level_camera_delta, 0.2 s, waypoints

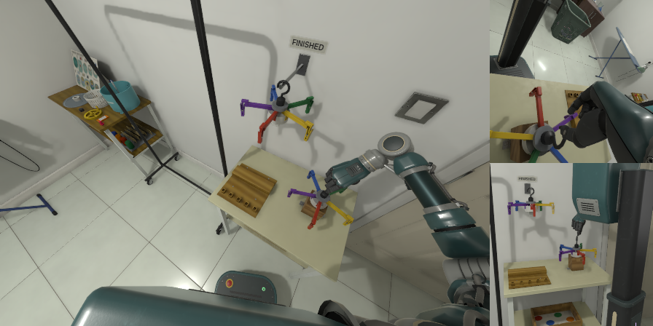R 322 537 282, -6 99 10, -94 -2 -35, 12, tips 15 28 125, 15 66 126, 6 44 74, -10 41 66, -22 39 60. Base. Camera 789, 0 80 60, 100 0 0

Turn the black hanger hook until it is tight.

R503497505497479498499t500500500i500500500m500500500r500500500l500500499 B500500500
